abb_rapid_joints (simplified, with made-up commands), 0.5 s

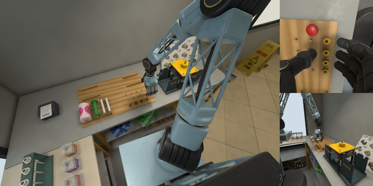R joints 42 30 38 129 -36 31 -159, 541 -82 146, 0 0 -100, -100 -5 0, 41, tips 0 -34 175, 30 31 178, 0 31 178, -30 31 178. Torso joints 545. Base. Head -19 53. Camera 10 178 888, 57 -20 -80, -33 -94 0
MoveAbsJ [41.7,30.1,37.5,129.3,-36.0,31.3,-159.3], v10, fine, tool0;
g_MoveTo 41.4;
Set_thumb [0.0,-33.6,175.5];
Set_index [30.3,30.8,177.8];
Set_middle [0.0,31.1,177.7];
Set_ring [-30.3,31.2,177.9];
Set_torso [544.7];
Set_base [0.0,0.0,0.0];
Set_head [-19.2,53.1];

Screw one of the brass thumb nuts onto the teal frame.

MoveAbsJ [33.5,37.3,28.5,129.9,-46.1,23.1,-153.5], v200, fine, tool0;
g_MoveTo 42.0;
Set_thumb [0.0,-34.0,175.8];
Set_index [30.3,31.8,177.9];
Set_middle [0.0,32.1,177.8];
Set_ring [-30.3,32.1,178.1];
